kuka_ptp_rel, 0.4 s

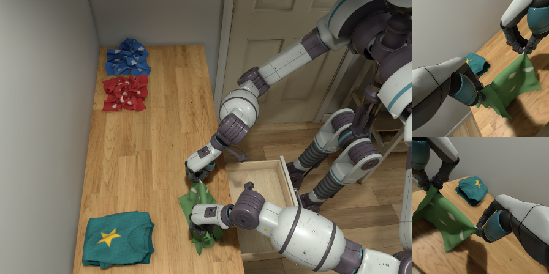R joints 46 13 -54 104 11 -91 48, 639 106 955, 0 -1 -100, 99 14 0, 0, tips 21 52 152, 28 69 154, 6 53 150. L joints 47 60 -50 107 53 -56 21, 658 298 956, 0 0 -100, -93 36 0, 0, tips 20 -45 154, 30 -62 155, 5 -60 154. Torso joints 564. Base. Camera 801 720 2019, -17 -59 -79, -98 20 5

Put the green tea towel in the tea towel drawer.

R: PTP_REL {A1 -2.90, A2 1.02, A3 -2.31, A4 3.20, A5 -2.49, A6 -0.29, A7 2.45}
L: PTP_REL {A1 -4.38, A2 2.90, A3 0.02, A4 3.61, A5 -2.76, A6 2.97, A7 2.88}
